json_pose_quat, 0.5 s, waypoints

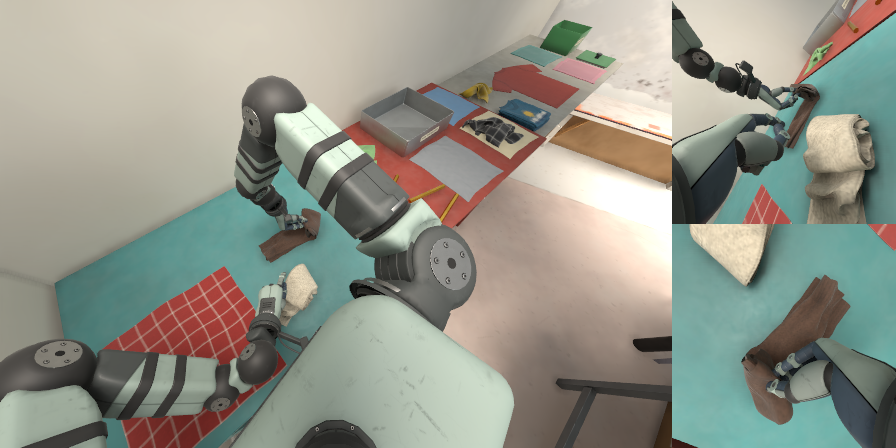R 428 -301 860, -39 -71 -59, 29 51 -81, 2, tips 13 29 105, 19 43 106, 3 44 106, -11 38 102. L 311 -87 878, 26 -25 -93, -64 67 -36, 0, tips 27 -66 79, 24 -92 102, 5 -34 53, -8 -32 49. Base. Head -52 58. Camera 98 -55 1491, 32 -42 -85, -79 -62 0
{"right": {"position": [0.428, -0.301, 0.860], "rotation": [0.112, -0.224, -0.863, 0.439], "gripper": 0.002, "thumb": [0.013, 0.029, 0.105], "index": [0.019, 0.043, 0.106], "middle": [0.003, 0.044, 0.106], "ring": [-0.011, 0.038, 0.102]}, "left": {"position": [0.311, -0.087, 0.878], "rotation": [0.077, -0.368, 0.912, -0.166], "gripper": 0.000, "thumb": [0.027, -0.066, 0.079], "index": [0.024, -0.092, 0.102], "middle": [0.005, -0.034, 0.053], "ring": [-0.008, -0.032, 0.049]}, "base": [0.000, 0.000, 0.000], "head": [-0.907, 1.012]}

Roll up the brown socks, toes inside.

{"right": {"position": [0.442, -0.285, 0.846], "rotation": [0.097, -0.179, -0.859, 0.469], "gripper": 0.000, "thumb": [0.014, 0.046, 0.099], "index": [0.017, 0.034, 0.102], "middle": [0.004, 0.038, 0.103]}, "left": {"index": [0.024, -0.091, 0.102]}}
